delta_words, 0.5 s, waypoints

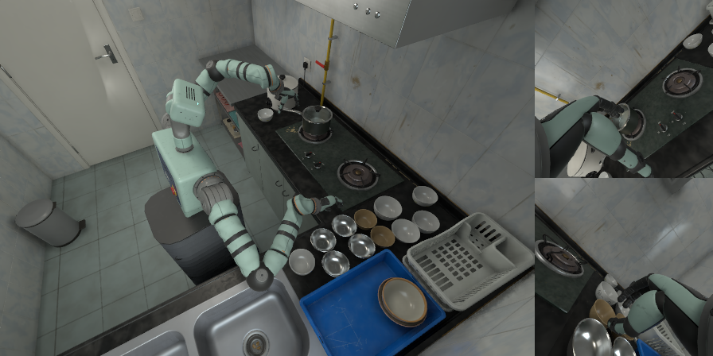R 235 900 578, 46 87 14, 84 -49 24, 28, tips 13 19 104, 18 60 105, 3 59 106. L 61 656 952, 0 100 1, -84 1 -54, 81, tips 13 10 103, 18 -89 104, 3 -90 105. Base. Camera 1061, -4 77 64, 100 5 0

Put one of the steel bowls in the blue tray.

R right 1 away 5 tipaway 0 close 1t500500501i500500500 L right 1 down 2 away 6 tipaway 0 B563558374
